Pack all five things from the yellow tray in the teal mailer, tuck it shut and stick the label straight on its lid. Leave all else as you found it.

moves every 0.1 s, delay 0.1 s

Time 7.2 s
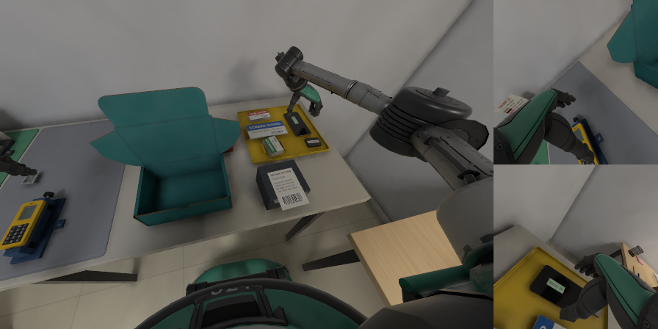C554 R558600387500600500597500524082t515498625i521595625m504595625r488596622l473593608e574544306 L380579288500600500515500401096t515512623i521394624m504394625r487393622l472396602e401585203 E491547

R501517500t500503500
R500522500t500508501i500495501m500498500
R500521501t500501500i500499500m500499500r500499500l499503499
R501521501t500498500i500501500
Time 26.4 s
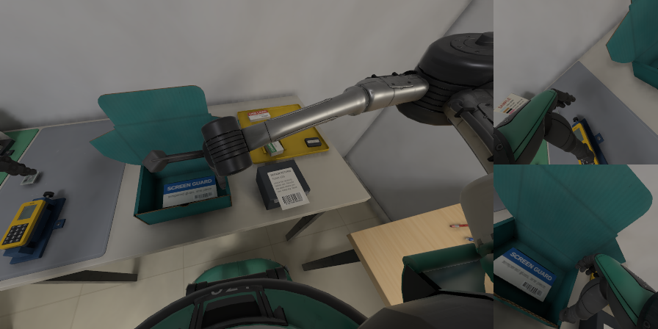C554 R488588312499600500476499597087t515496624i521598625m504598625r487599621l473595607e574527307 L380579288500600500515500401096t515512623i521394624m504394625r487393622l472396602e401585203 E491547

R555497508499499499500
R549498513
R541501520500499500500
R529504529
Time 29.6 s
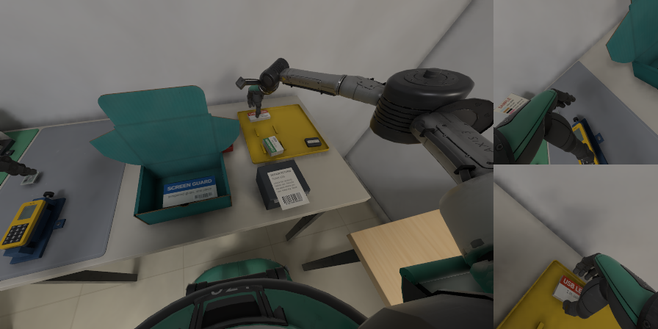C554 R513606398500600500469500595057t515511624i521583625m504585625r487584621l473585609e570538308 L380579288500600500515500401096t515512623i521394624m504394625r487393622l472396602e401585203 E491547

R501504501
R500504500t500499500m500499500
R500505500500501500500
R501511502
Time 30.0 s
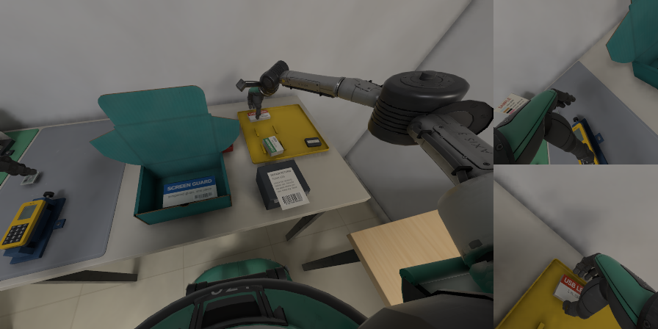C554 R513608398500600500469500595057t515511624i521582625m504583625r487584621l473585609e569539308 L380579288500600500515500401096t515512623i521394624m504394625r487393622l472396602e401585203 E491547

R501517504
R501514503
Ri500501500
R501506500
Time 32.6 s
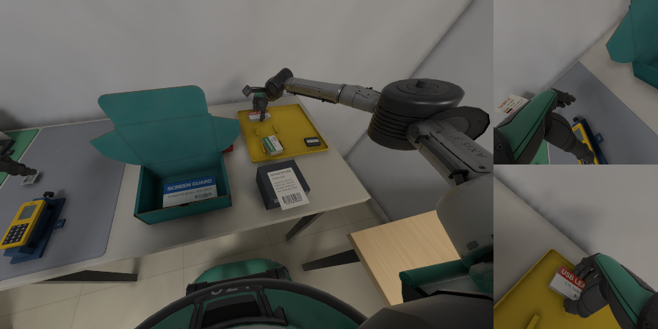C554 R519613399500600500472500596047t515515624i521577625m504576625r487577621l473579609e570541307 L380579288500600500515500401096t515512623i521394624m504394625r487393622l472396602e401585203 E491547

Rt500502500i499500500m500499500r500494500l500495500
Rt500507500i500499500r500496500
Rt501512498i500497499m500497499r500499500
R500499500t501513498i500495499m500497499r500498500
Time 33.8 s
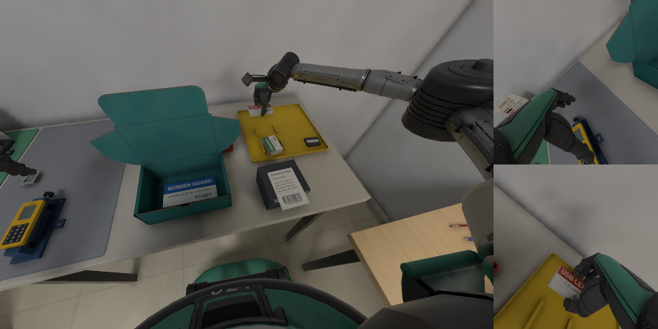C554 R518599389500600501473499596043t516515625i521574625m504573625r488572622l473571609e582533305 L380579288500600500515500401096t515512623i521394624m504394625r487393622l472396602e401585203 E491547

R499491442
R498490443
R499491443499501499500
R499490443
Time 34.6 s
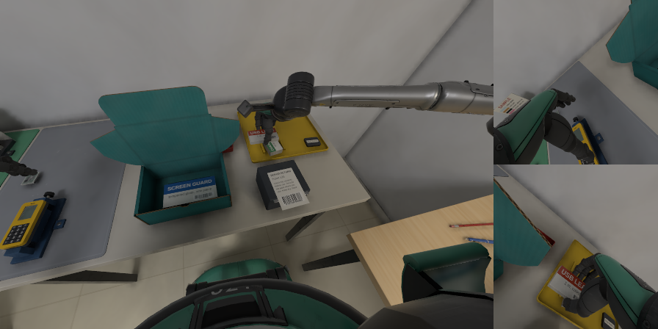C554 R517591344500600501474499597043t516515625i521574625m504573625r488572622l473571609e603528292 L380579288500600500515500401096t515512623i521394624m504394625r487393622l472396602e401585203 E491547

R491492449
R483495455
R472497465
R462500473
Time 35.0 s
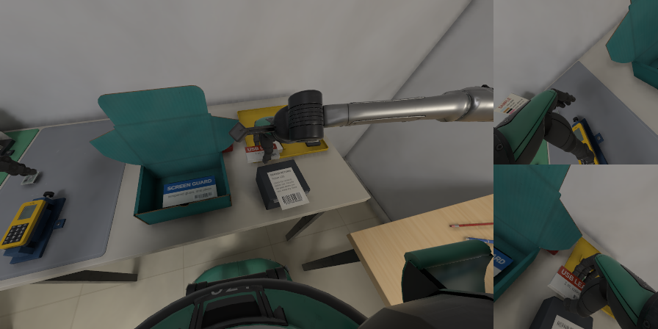C554 R513587324500600501475499597043t516515625i521574625m504573625r488572622l473571609e604526291 L380579288500600500515500401096t515512623i521394624m504394625r487393622l472396602e401585203 E491547

R452501481t499513498i500495499m500497499r500498500
R447503485499501500500
R444503487
R444504487500501500500
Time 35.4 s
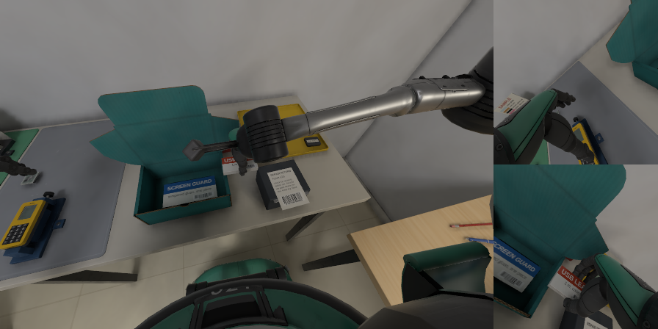C554 R496588315500600500476500597043t515516624i521574625m504573625r488572622l473571609e586526303 L380579288499600500515500401096t515512623i521394624m504394625r487393622l472396602e401585203 E491547

R444503488
R448503488
R466501492
hold
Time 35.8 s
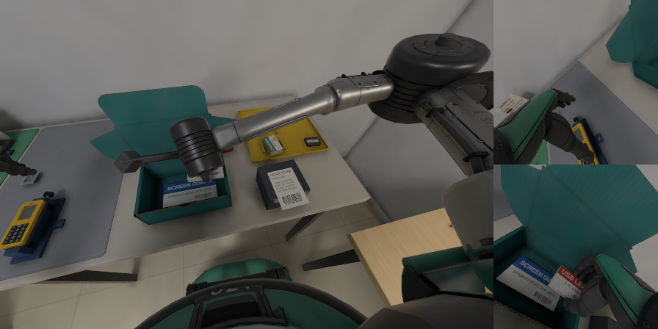C554 R474589311501600500477500597043t515516624i521574625m504574625r487572622l473571609e561528310 L380579288499600500515500401096t515512623i521394624m504394625r487393622l472396602e401585203 E491547

hold
hold
R501500500
R500503500
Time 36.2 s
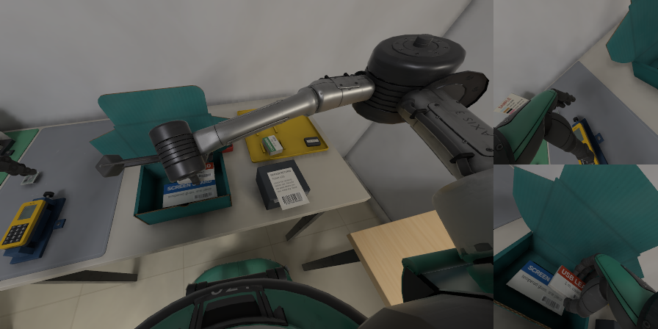C554 R470589310500600500477500597043t515516624i521574625m504574625r487572622l473571609e557529310 L380579288499600500515500401096t515512623i521394624m504394625r487393622l472396602e401585203 E491547

R499517500
R499531500
R499539500
R500538500
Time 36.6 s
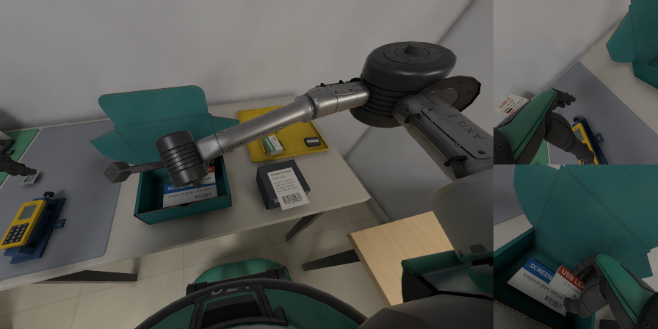C554 R470596310500600500477500597043t515516624i521574625m504574625r487572622l473571609e557532310 L380579288500600500515500401096t515512623i521394624m504394625r487393622l472396602e401585203 E491547

R500529500
R500519500
R500508500
hold
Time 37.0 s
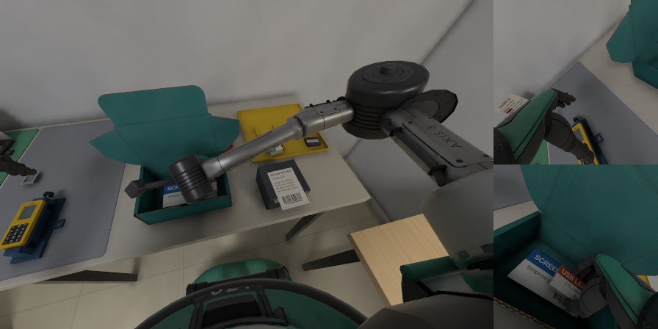C554 R470608310500600500477500597043t515516624i521574625m504574625r487572622l473571609e555537309 L380579288500600500515500401096t515512623i521394624m504394625r487393622l472396602e401585203 E491547

hold
hold
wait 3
R500499501
hold
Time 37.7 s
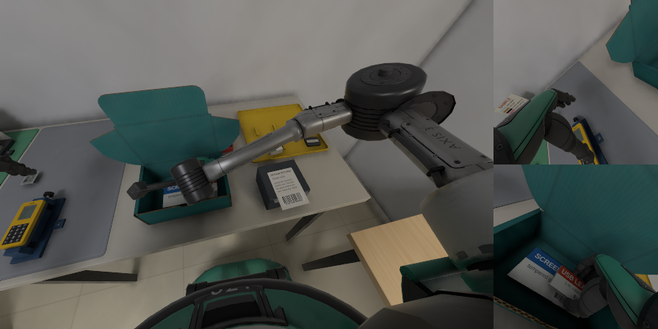C554 R470609310500600500477500597043t515516624i521574625m504574625r487572622l473571609e555538309 L380579288500600500515500401096t515512623i521394624m504394625r487393622l472396602e401585203 E491547

R500499500
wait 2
Rt499506500i500497500m500498500r500498500
R500499500t500501500i500499500m500499500r500499500
Rt500499500i500501500m500501500r500501500l500501500
Rt500499500i500502500m500502500r500502500l500502500
Rt500499500i500503500m500503500r500503500l500503500
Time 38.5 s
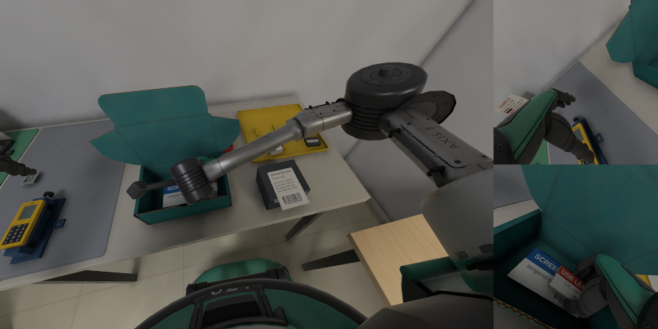C554 R470608310500600500477500597045t515514625i521575625m504574625r487573622l473571609e555537309 L380579288500600500515500401096t515512623i521394624m504394625r487393622l472396602e401585203 E491547

Rt500498500i500503500m500503500r500503500l500504500
Rt500493500i500508500m500509500r500512500l500513500
Rt500488500i500513500m500514500r500514500l500515500
Rt500485500i500517500m500518500r500517500l500516498
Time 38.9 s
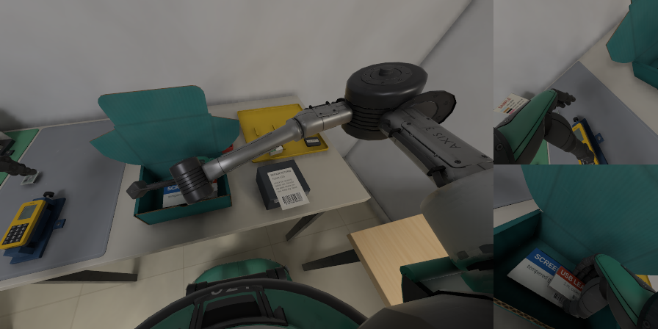C554 R470608310500600500477500597053t515511625i521580625m504579626r487578622l473578609e555537309 L380579288500600500515500401096t515512623i521394624m504394625r487393622l472396602e401585203 E491547

Ri500513500r500513499l500510497
Rl500508497
hold
hold
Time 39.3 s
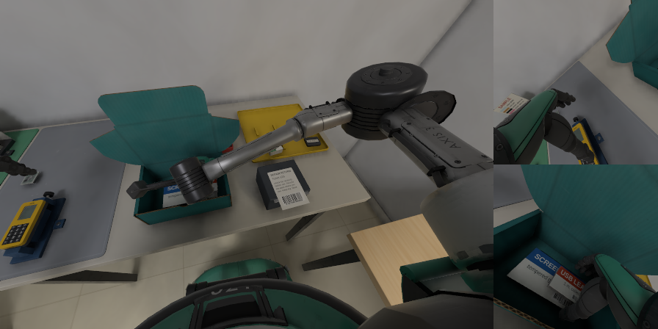C554 R470608310500600500477500597085t515496625i521597625m504596626r487596622l472595607e555537309 L380579288500600500515500401096t515512623i521394624m504394625r487393622l472396602e401585203 E491547

hold
R500492500
R500478500
R502464500
R506456500
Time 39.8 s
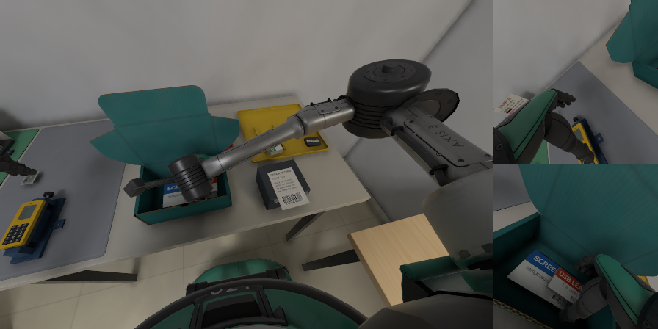C554 R470605310500600500477500597086t515496625i521597625m504597626r487597621l472598606e556536309 L380579288500600500515500401096t515512623i521394624m504394625r487393622l472396602e401585203 E491547

R518460501
R534473504500499500500
R549486506500498500500
R556493507500497500500
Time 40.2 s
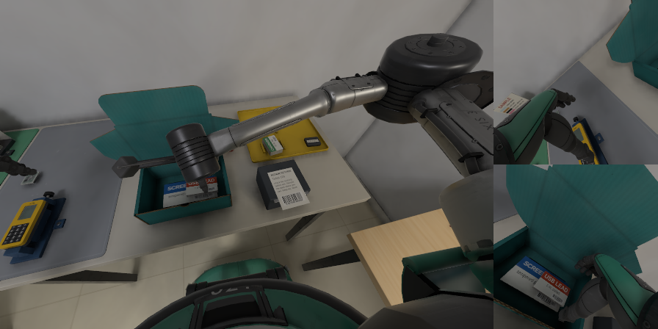C554 R477590311500600500476500597086t515496625i521597625m504597626r487597621l472598606e565528309 L380579288500600500515500401096t515512623i521394624m504394625r487393622l472396602e402585203 E491547

R558496506
R558497506499498499500
R555497509499497499500
R551498515500497500500
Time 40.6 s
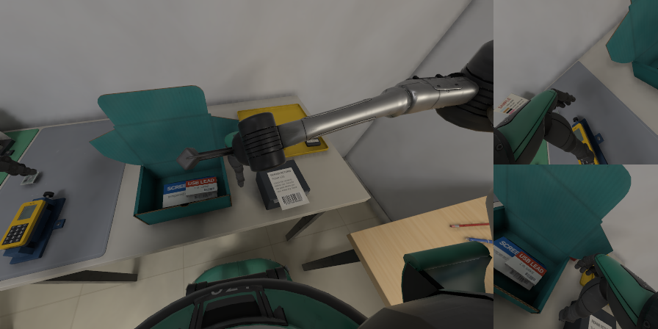C554 R499588313500600500473500596086t515496625i521597625m504597626r487597621l472598606e590526301 L380579288500600500515500401096t515512623i521394624m504394625r487393622l472396602e401585203 E491547

R544501525500498500500
R536504535500498500500
R527507544500498499500
R521510550500498499500
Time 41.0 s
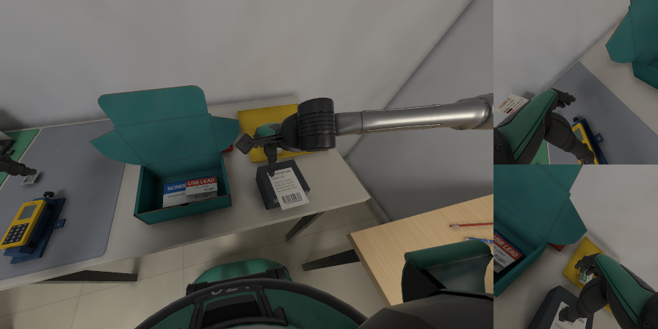C554 R517588322499600500469500595086t515496625i521597625m504597626r487597621l472598606e609527286 L380579288500600500515500401096t515512623i521394624m504394625r487393622l472396602e401585203 E491547

R518511554500497500500e499499500
R518511555
R515516549501498500500
R511527536
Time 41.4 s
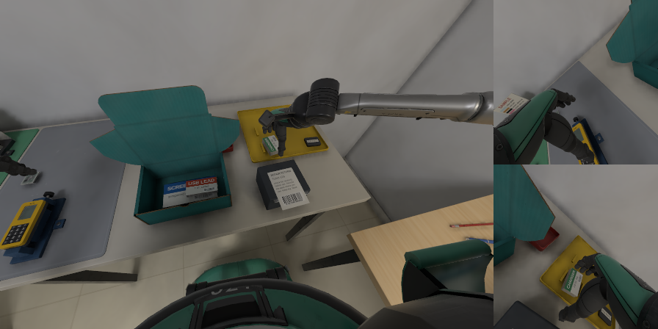C554 R526592343500600499466501594086t515496625i521597625m504597626r487597621l472598606e611527285 L380579288500600500515500401096t515512623i521394624m504394625r487393622l472396602e401585203 E491547

R506528521501499500500
R502517509
hold
hold
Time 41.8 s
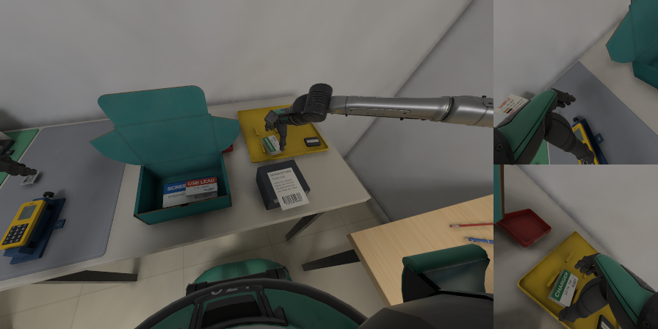C554 R529601353500600500464500593086t515496625i521597625m504597626r487597621l472598606e608530287 L380579288500600500515500401096t515512623i521394624m504394625r487393622l472396602e401585203 E491547

R500499499500500500500
hold
hold
R498509505
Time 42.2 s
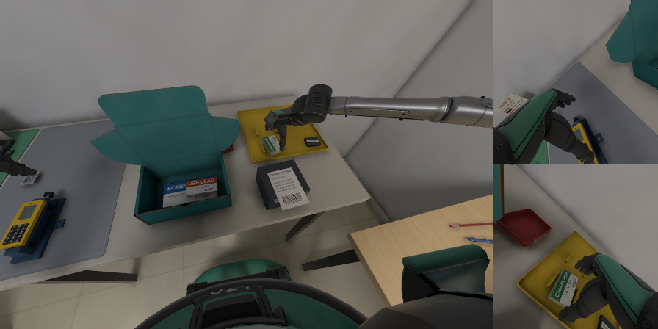C554 R529601353500600500464500593086t515496625i521597625m504597626r487597621l472598606e608530287 L380579288500600500515500401096t515512623i521394624m504394625r487393622l472396602e401585203 E491547

R497519509
R498525508
R499522504
R500514500
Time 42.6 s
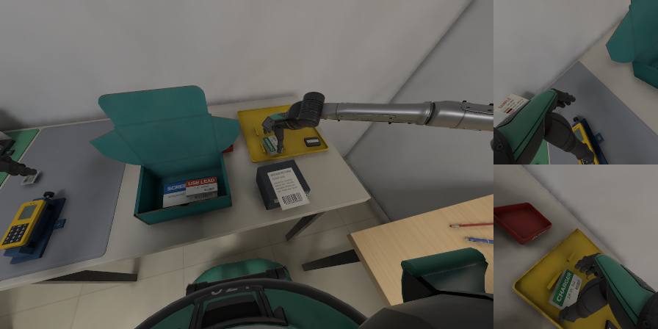C554 R529608356500600500464500593086t515496625i521597625m504597626r487597621l472598606e606532290 L380579288500600500515500401096t515512623i521394624m504394625r487393622l472396602e401585203 E491547

R500505499
hold
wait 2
Rt500504500i500495500m500495500r500494500l500496502
hold
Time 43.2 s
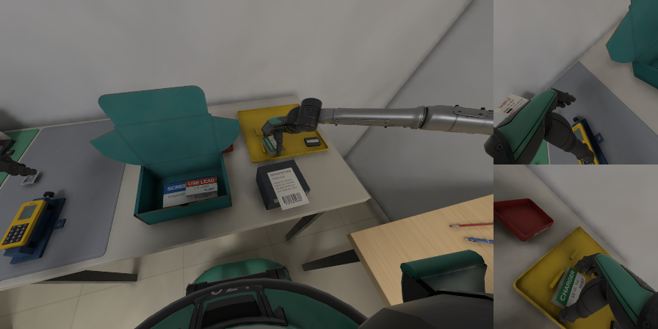C554 R528611356500600500464500593086t515496625i521597625m504597626r487597621l472598606e605534290 L380579288500600500515500401096t515512623i521394624m504394625r487393622l472396602e401585203 E491547

Ri500495500m500495500r500494500l500496502
Rt500503500i500495500m500495500r500494500l500496502
Rt500504500i500495500m500495500r500494500l500496502
Ri500495500m500495500r500494500l500495501
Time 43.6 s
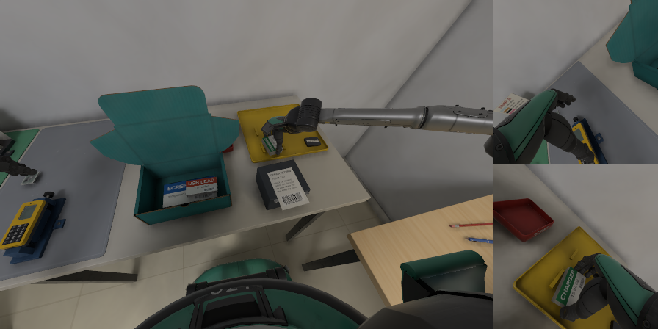C554 R528611356500600500464500593075t515500625i521591625m504591626r487590621l472593608e605534290 L380579288500600500515500401096t515512623i521394624m504394625r487393622l472396602e401585203 E491547

Rt499499500i500495500m500495500r500495500l500495501
Rt499502500i500499500m500500499r500499500l500496500
Rt500509500i500498500m500500499
Rt500515500i500497500r500499500
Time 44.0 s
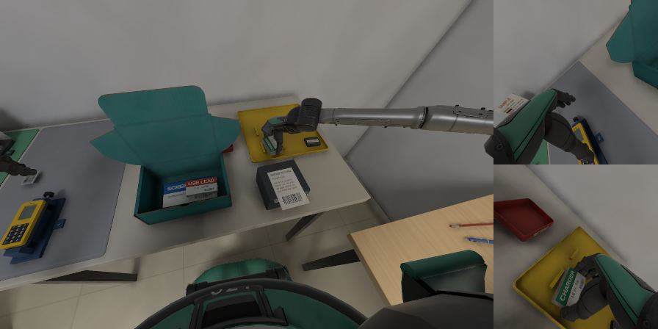C554 R528611356500600500464500593072t515499624i521586625m504586625r487585621l472586609e605534290 L380579288500600500515500401096t515512623i521394624m504394625r487393622l472396602e401585203 E491547

R500496500m500498500r500499500
R500489500t500512500i500492500m500495500l500498500
R500476500m500494500
R500462499500501500500r501498500
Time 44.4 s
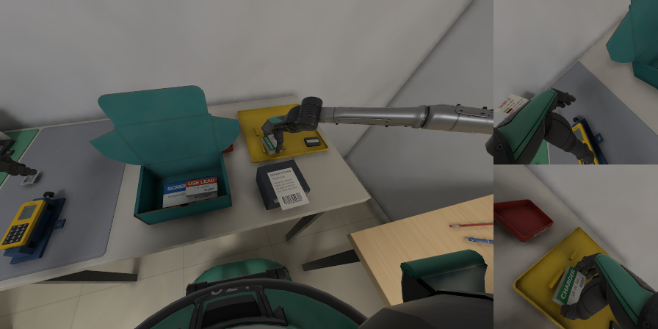C554 R528609356500600500464500593069t516504624i521588625m504588625r487586621l472585609e606533290 L380579288500600500515500401096t515512623i521394624m504394625r487393622l472396602e401585203 E491547

R498456492m500496500e506482494
R495461482
R491473468500501500500
R488483456
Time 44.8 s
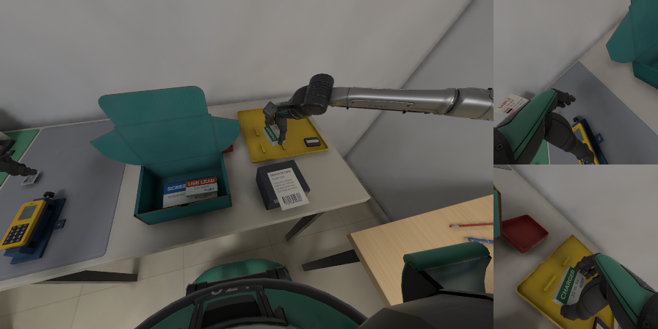C554 R528595353500600501465500594069t516503624i521587625m504587625r488586621l472583609e608528287 L380579288500600500515500401096t515512623i521394624m504394625r487393622l472396602e401585203 E491547

R486489448499502500500
R485492445499502500500
R482493447
R479494450500502500500
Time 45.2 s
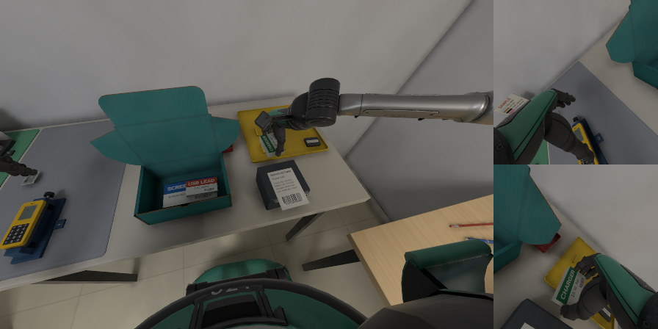C554 R522589334500600500468500595069t516503624i521587625m504587625r488586621l472583609e611527284 L380579288500600500515500401096t515512623i521394624m504394625r487393622l472396602e401585203 E491547

R472496458e479494521
R464497467499502500500
R456499477
R449501484499502500500
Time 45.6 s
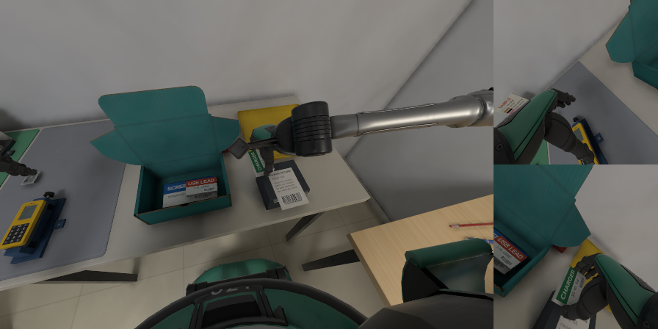C554 R511587317500600501470499595069t516503624i521587625m504587625r488586621l472583609e604525292 L380579288499600500515500401096t515512623i521394624m504394625r487393622l472396602e401585203 E491547

R445502488
R443502490500502500500
R443502491500502500500
R443502491500502500500
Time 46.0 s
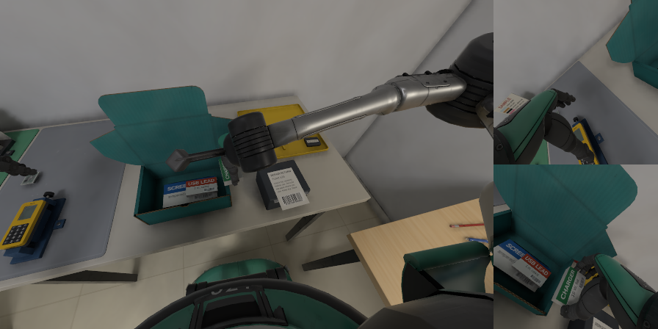C554 R490588311500600500472500596069t516503624i521587625m504587625r488586621l472583609e580526306 L380579288499600500515500401096t515512623i521394624m504394625r487393622l472396602e401585203 E491547

R443502490
R443502490500501501500
R443502491500502501500
R443501491
